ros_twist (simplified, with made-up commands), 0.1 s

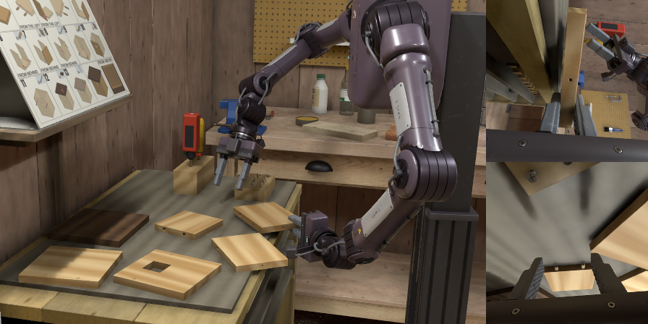R 426 -144 83, 24 45 -86, -89 46 0, 60. L 252 -7 28, 49 -87 0, 1 0 100, 16. Base. Camera 293 1543 595, 6 -96 -26, -100 -6 2

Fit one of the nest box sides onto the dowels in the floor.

right_twist: {linear: {x: 0.000, y: 0.000, z: 0.000}, angular: {x: 0.00, y: 0.00, z: 0.00}}
right_gripper: {position: 0.060}
left_twist: {linear: {x: 0.024, y: 0.042, z: 0.132}, angular: {x: -0.13, y: 0.11, z: -0.23}}
left_gripper: {position: 0.000}
cmd_vel: {linear: {x: 0.000, y: 0.000}, angular: {z: 0.00}}
